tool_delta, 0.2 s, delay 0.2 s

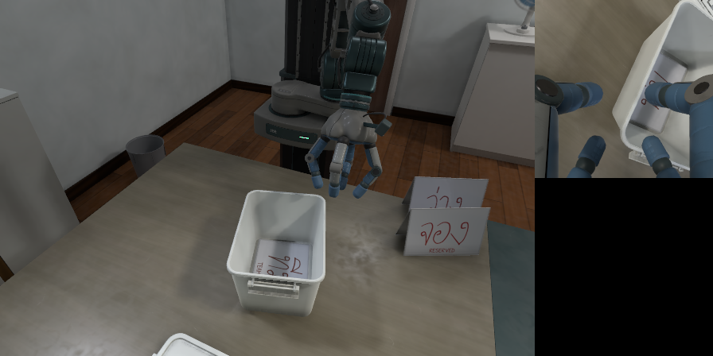R 144 442 559, -16 90 -41, -91 2 40, 63, tips 0 -41 158, 41 0 157, 0 41 157, -41 0 157. Camera 641, -1 60 80, 100 1 0

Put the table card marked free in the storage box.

R425421459516497460501t500500500i500500500m500500500r500500500
